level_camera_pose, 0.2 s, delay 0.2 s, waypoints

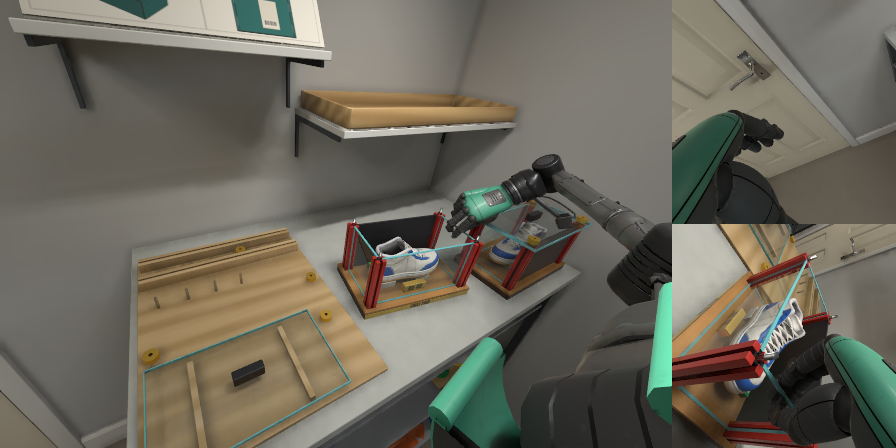R 330 348 577, -24 89 39, -92 -7 -39, 0, tips 15 39 124, 24 53 125, 6 54 126, -10 43 56, -22 42 51. L -469 119 7, 0 100 0, 66 0 -75, 96, tips 15 12 123, 21 -106 124, 4 -106 125, -13 -107 122, -28 -104 102. Base. Head -42 26. Camera 489, 5 52 85, 100 -9 0
R582587394476589539408493461000t500500500i500500500m500500500r500500500l500500500 L383530252500600500566500425096t500500500i500500500m500500500r500500500l500500500 B500500500 E500500

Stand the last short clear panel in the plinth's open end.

R583587394476588540408493461004t500497500i500503500m500503500l501499501 B500499500
